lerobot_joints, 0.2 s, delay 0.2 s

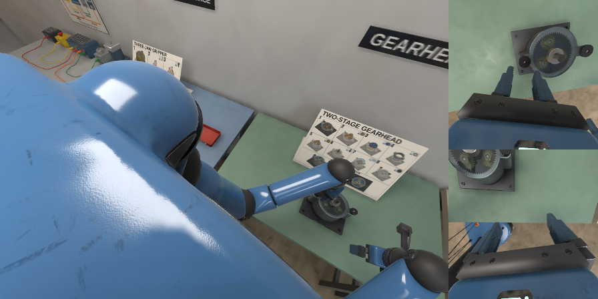R joints 0 2 123 0 -110 146, 470 -216 180, 26 0 -96, 54 -83 15, 94. L joints -24 19 95 0 -105 -154, 530 15 146, 14 -6 -99, 3 -100 7, 41. Torso joints 819. Base. Head 52 57. Camera 75 54 852, 34 43 -84, 79 -61 0
{"right_j1.pos": 0.0, "right_j2.pos": 2.0, "right_j3.pos": 123.5, "right_j4.pos": 0.0, "right_j5.pos": -110.1, "right_j6.pos": 145.6, "right_grip.pos": 100, "left_j1.pos": -23.9, "left_j2.pos": 18.8, "left_j3.pos": 95.3, "left_j4.pos": 0.1, "left_j5.pos": -105.1, "left_j6.pos": -154.1, "left_grip.pos": 43, "t1.pos": 819.4, "forward.pos": 0.0, "left.pos": 0.0, "turn_left.pos": 0.0, "pan.pos": 52.1, "tilt.pos": 56.8}

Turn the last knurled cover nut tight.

{"right_j1.pos": 0.1, "right_j2.pos": -3.6, "right_j3.pos": 127.5, "right_j4.pos": 0.1, "right_j5.pos": -106.1, "right_j6.pos": 145.6, "right_grip.pos": 100, "left_j1.pos": -27.7, "left_j2.pos": 2.4, "left_j3.pos": 116.5, "left_j4.pos": 0.0, "left_j5.pos": -103.8, "left_j6.pos": -148.8, "left_grip.pos": 100, "t1.pos": 819.5, "forward.pos": 0.1, "left.pos": 0.0, "turn_left.pos": 0.0, "pan.pos": 52.1, "tilt.pos": 56.8}
